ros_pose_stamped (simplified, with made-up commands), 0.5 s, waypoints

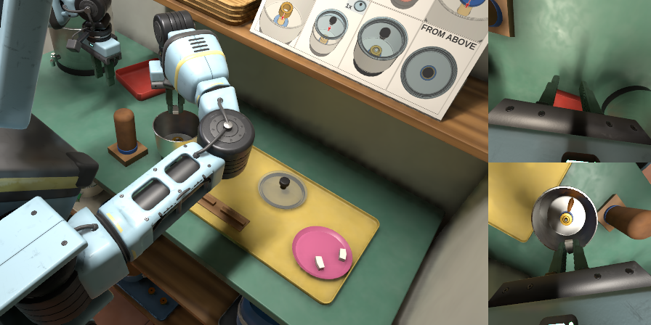R 563 6 877, 1 0 -100, -80 60 -1, 14. L 539 257 847, 0 0 -100, 0 100 0, 40. Base. Camera 9 -576 1505, 59 38 -71, 63 -77 12
right_pose: {position: {x: 0.5628, y: 0.0064, z: 0.8766}, orientation: {x: -0.446, y: 0.895, z: -0.003, w: 0.005}}
right_gripper: {position: 0.0140}
left_pose: {position: {x: 0.5387, y: 0.2566, z: 0.8472}, orientation: {x: -0.001, y: -1.000, z: -0.002, w: 0.000}}
left_gripper: {position: 0.0396}
base: {forward: 0.0000, left: 0.0000, turn_left: 0.000}

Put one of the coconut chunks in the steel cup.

right_pose: {position: {x: 0.5642, y: 0.0034, z: 0.8325}, orientation: {x: -0.446, y: 0.895, z: -0.003, w: 0.005}}
right_gripper: {position: 0.0119}
left_pose: {position: {x: 0.5390, y: 0.2565, z: 0.8472}, orientation: {x: -0.001, y: -1.000, z: -0.002, w: 0.000}}
base: {forward: 0.0001, left: 0.0000, turn_left: 0.000}
